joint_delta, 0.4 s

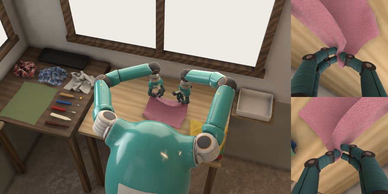R joints 122 37 -111 81 112 -57 12, 547 -31 847, 4 6 -100, 65 75 7, 0, tips 0 -7 143, 12 10 145, -12 9 145. L joints 88 49 -62 89 80 -88 8, 549 131 848, 4 -5 -100, -65 76 -7, 2, tips 0 9 143, 12 -13 145, -12 -9 145. Torso joints 430. Base. Camera -783 -255 2407, 63 21 -75, 30 -95 -2

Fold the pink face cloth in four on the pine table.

R480481514431509477455500t500516492i500485493m500485493 L517480487436502510462498t500484492i500515494m500512495 B500500500
